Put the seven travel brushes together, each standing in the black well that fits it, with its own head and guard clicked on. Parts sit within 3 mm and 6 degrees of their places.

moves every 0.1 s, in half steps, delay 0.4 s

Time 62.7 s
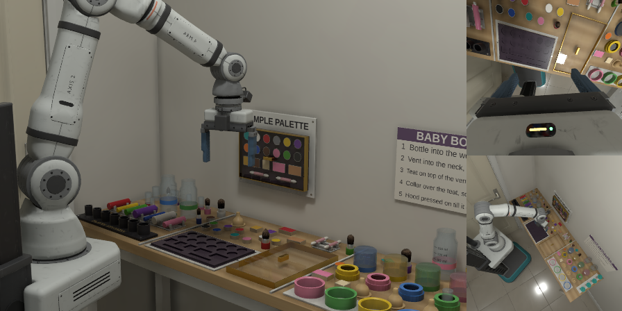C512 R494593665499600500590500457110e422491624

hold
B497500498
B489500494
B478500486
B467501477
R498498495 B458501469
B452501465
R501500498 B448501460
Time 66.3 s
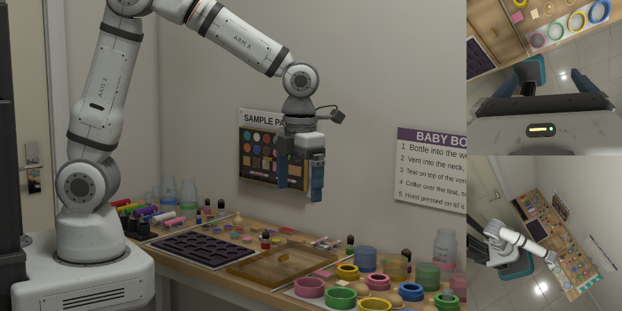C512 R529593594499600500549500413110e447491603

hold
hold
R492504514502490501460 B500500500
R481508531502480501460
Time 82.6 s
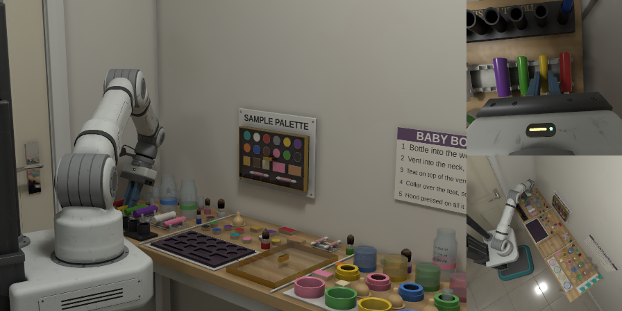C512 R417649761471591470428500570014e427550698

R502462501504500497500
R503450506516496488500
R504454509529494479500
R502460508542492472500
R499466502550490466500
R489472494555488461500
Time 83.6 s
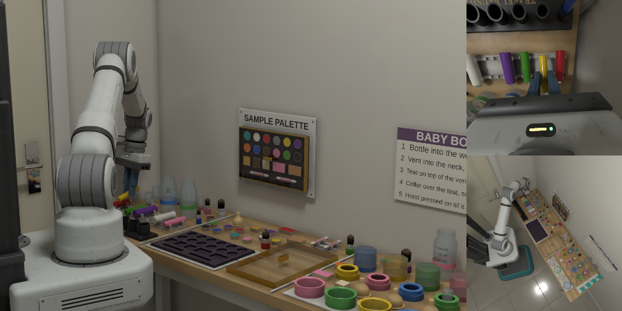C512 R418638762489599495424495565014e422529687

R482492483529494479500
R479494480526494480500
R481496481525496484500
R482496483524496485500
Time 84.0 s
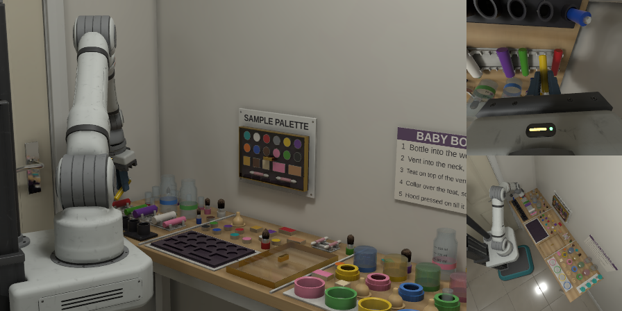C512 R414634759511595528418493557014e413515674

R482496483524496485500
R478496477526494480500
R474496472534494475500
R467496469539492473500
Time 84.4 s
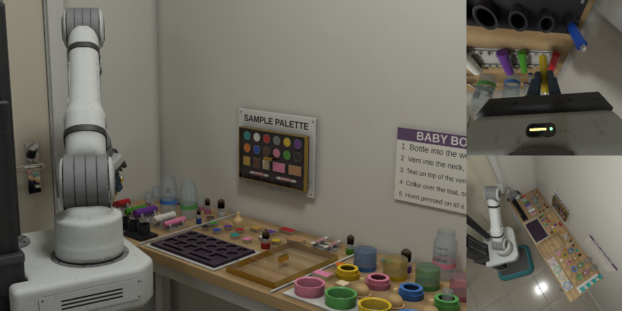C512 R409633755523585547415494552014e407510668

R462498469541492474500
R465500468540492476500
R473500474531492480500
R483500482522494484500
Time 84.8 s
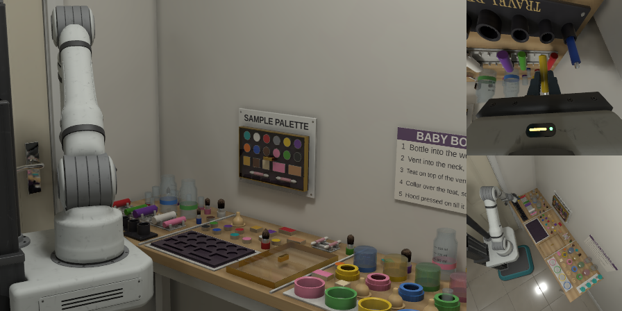C512 R406632750531572562412496548014e401510667

R491500491511498492500
hold
hold
R503500499500500500500
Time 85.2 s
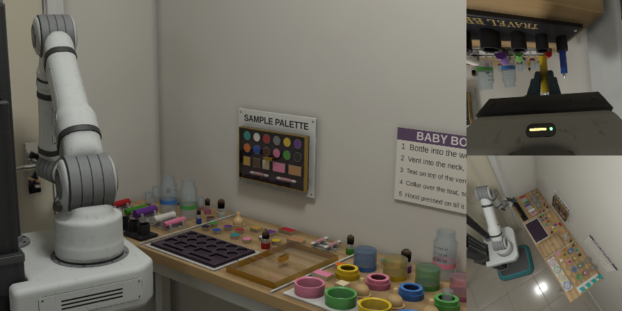C512 R399632744536548580409499542014e390516669

hold
hold
hold
R503512499
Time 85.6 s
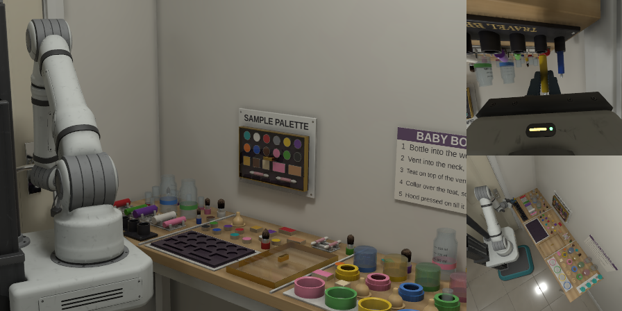C512 R397632743537542583409500541014e388518670

R503526499501500498500
R502536501
R500536500
R502530501
R501520498
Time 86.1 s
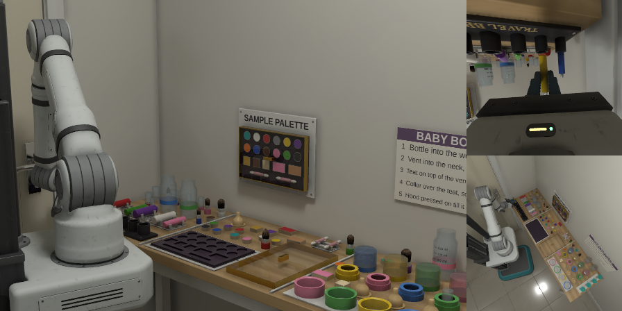C512 R398632743537542583409500541014e388518670

R500510500
hold
hold
R500500500500500500500
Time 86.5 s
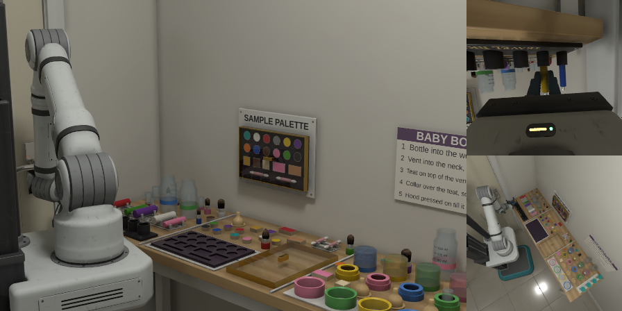C512 R398640743537542583409501541014e385524675

hold
hold
hold
R500500500500500500513
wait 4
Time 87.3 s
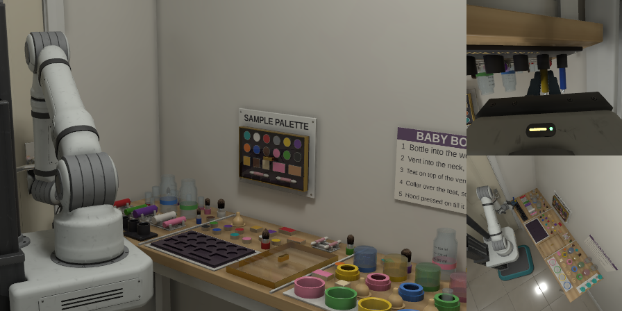C512 R398640742537541583409501541014e385525676

hold
R498494487499500502500
R497490476495502504500
R512490468485504510500
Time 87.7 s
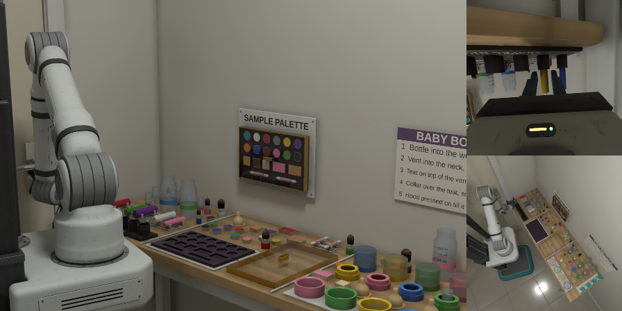C512 R398641742537541583409501541027e385525676

R535492469474506518500
R561496471462508525500
R578500473452510531500
R588502475447512535500
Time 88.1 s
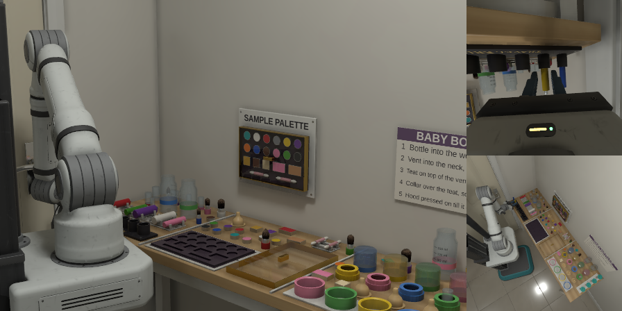C512 R398639739537544582409500541027e386521673

R587504476447512535500
R563502484461510527500
R536502492477506517500
R524504493483504511500
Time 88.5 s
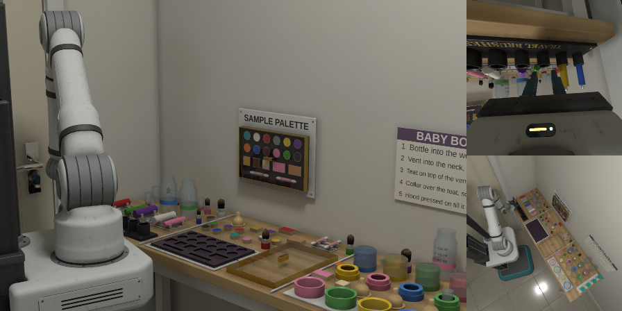C512 R408639734533567567412497547027e399511667

R526504494484502509500
R528502494485502510500
R525500495485504510500
R526500494484504509500
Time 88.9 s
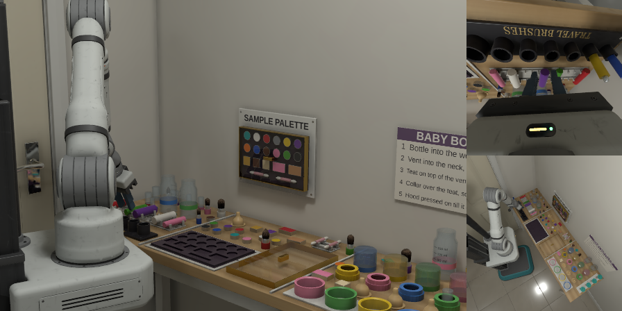C512 R422639731521588543416494554027e413505662

R531502494483504511500
R532504492482504513500
R533504493479504514500
R532504490478504516500
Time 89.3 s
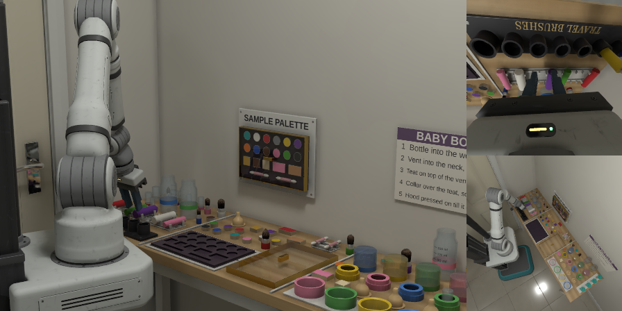C512 R427640730516593533418493557027e419505662

R534502491478504516500
R550502488471506521500
R569504485458508528500
R578506485454510530500
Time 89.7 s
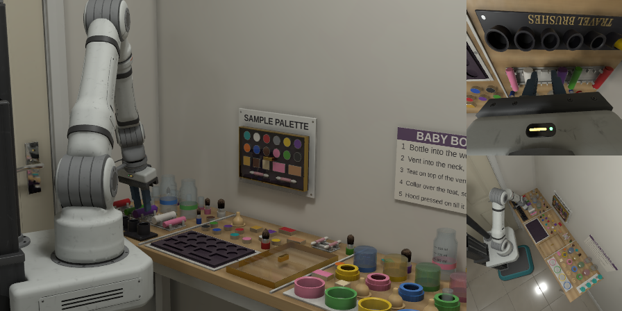C512 R434640728507598518421495561027e426507665

R571506486460510528500
R550504486470508522500
R535502489479504514500
R519500494487502507500
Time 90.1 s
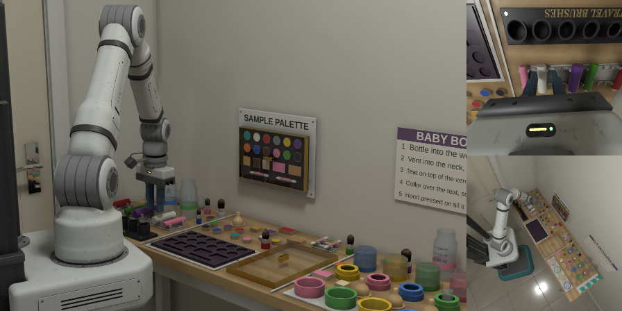C512 R446641726491599495425497566027e438514671

hold
hold
hold
hold
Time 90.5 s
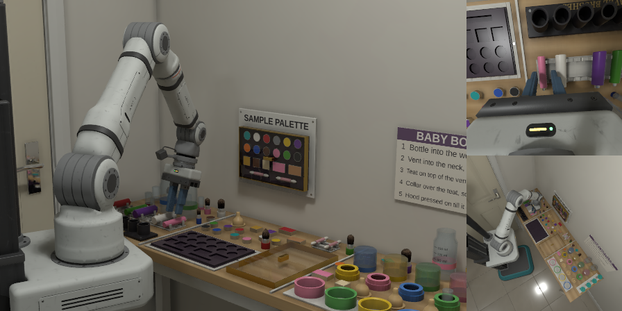C512 R456642724477594476428500569027e446521676

R497516501
R496532500
R497540501
R500532500
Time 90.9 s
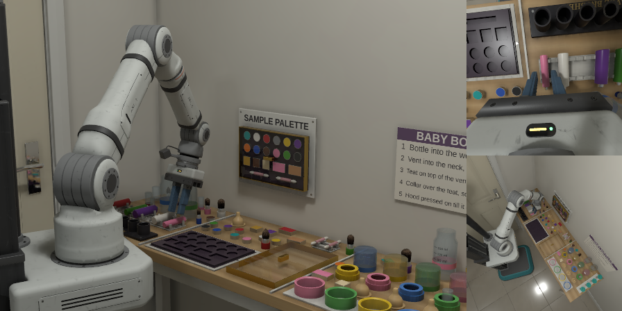C512 R456642724476594475428500570027e446521676

R500518500
hold
hold
R500498500498500499473
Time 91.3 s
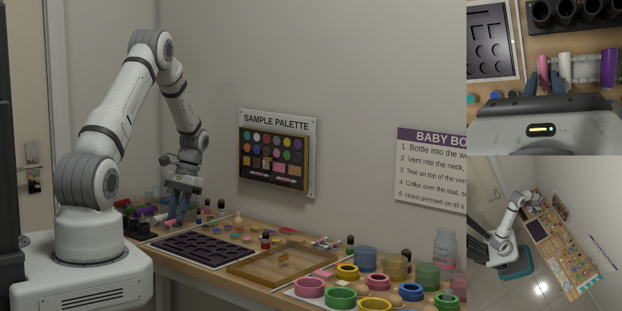C512 R456648724476594475428500570027e447524678

hold
R500500500500500500500
hold
hold
hold
